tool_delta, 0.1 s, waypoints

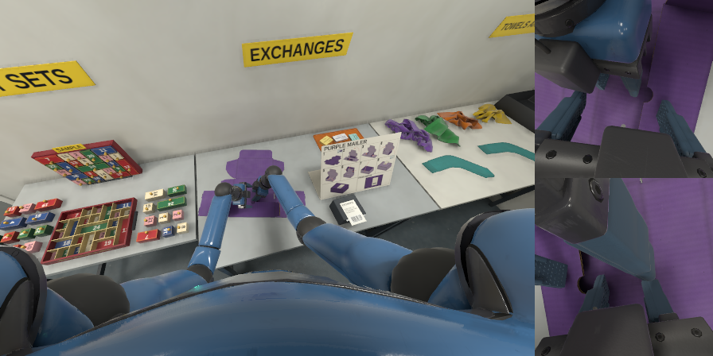R -68 853 454, -43 90 0, -1 -1 100, 44. L -95 819 427, 35 87 35, 0 38 -93, 94. Base. Camera 873, 0 83 55, 100 0 0

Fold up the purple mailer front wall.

R495496512501499501501 L495500511504500501500 B500500500
